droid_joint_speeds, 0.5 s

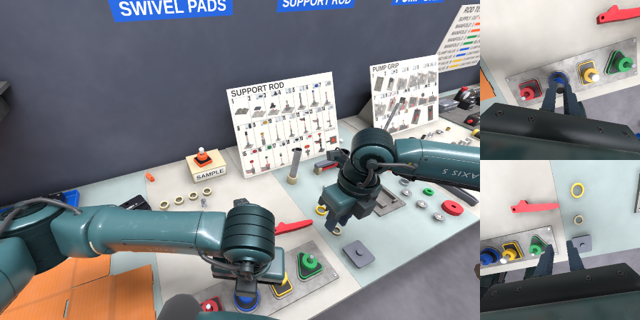R joints 71 76 -82 128 -100 85 -138, 338 -300 109, 0 0 -100, 18 -98 0, 26. L joints 68 2 -90 114 -119 98 -90, 278 -75 89, 13 -5 -99, -34 -94 0, 15. Torso joints 383. Base. Camera 112 -20 540, 74 -18 -65, -23 -97 0

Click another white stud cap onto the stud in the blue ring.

[0.00, 0.00, 0.00, 0.00, 0.00, 0.00, 0.00, 0.77, -0.06, 0.02, -0.11, 0.01, -0.10, -0.07, 0.03, 0.93, 0.000, 0.000, 0.000, 0.000]
